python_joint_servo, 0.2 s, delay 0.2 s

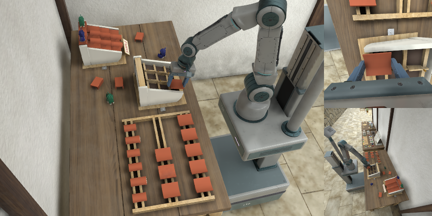R joints 12 2 -17 135 13 32 53, 392 -157 93, 24 -1 -97, 97 -5 24, 65. Torso joints 409. Base. Camera 690 795 1169, -14 -60 -79, -97 23 1
arm.servo_j([0.217, 0.035, -0.296, 2.351, 0.234, 0.551, 0.926])
arm.gripper.move(0.065)
torso.move(0.409)
base.move(0.000, 0.000, 0.000)

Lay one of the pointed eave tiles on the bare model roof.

arm.servo_j([0.224, 0.083, -0.291, 2.354, 0.281, 0.507, 0.881])
arm.gripper.move(0.054)
